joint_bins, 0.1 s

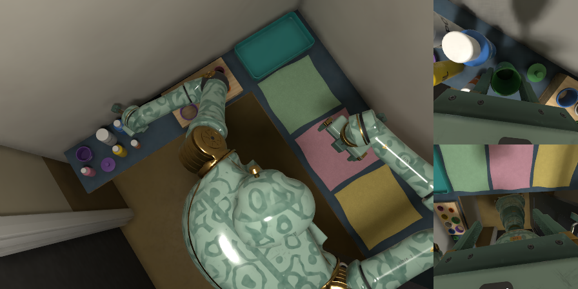R joints 119 12 -100 106 -95 95 -119, 348 5 412, 0 0 -100, 0 -100 0, 110. L joints 51 26 143 113 120 91 85, -39 547 61, -2 20 -98, 100 8 -1, 52. Torso joints 448. Base. Camera -31 123 1472, 11 11 -99, 73 -68 1

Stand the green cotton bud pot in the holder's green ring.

128 128 128 128 128 128 128 255 130 127 122 135 121 138 125 98 128 128 128 128
